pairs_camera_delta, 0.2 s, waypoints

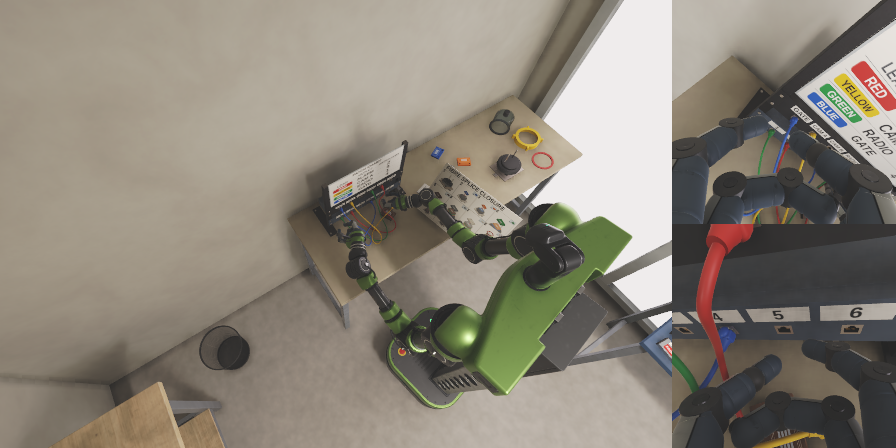R 257 -127 1872, -57 -18 80, 74 -55 39, 0, tips 0 -11 145, 12 23 148, -12 -22 98. L 36 16 1556, -37 -41 83, 49 -85 -20, 0, tips 0 13 146, 12 -21 146, -12 22 97. Base. Camera 2552, -5 -44 -89

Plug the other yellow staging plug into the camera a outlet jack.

R: position x=+22 y=+0 z=-3 rotation rx=-0.2 ry=+0.1 rz=+1.1 thumb thumb_x=+0 thumb_y=+0 thumb_z=+0 index index_x=+0 index_y=+0 index_z=+0 middle middle_x=+0 middle_y=+0 middle_z=-1 | L: position x=+0 y=+0 z=+0 thumb thumb_x=+0 thumb_y=+0 thumb_z=+0 index index_x=+0 index_y=-1 index_z=+0 middle middle_x=+0 middle_y=+0 middle_z=+0 | base forward=+0 left=+0 turn_left=+0.0
